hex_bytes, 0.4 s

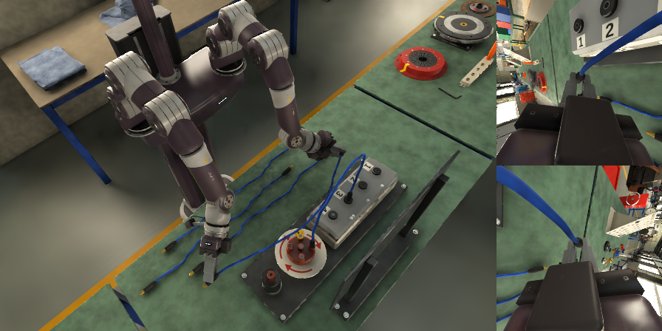R -192 900 274, -19 63 -75, -17 -77 -61, 14. L 237 905 695, 78 61 16, -58 79 -22, 14. Base. Camera 1066, -8 81 58, 100 9 0

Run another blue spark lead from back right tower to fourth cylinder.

9BB7C7664A0F9A7CF4FFB9677D76FA6619A830DFEA800800800
